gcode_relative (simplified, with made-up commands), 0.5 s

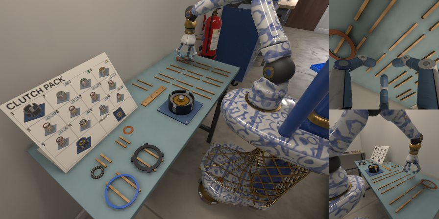R 561 -134 89, -1 5 -100, -24 97 5, 40, tips 0 -28 133, 25 14 133, -24 14 132. Base. Camera 82 781 604, 42 -59 -69, -81 -58 0

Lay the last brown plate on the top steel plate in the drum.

G91 G1 X38.4 Y-63.5 Z-24.1 A1.8 B0.5 C20.6 S41.1
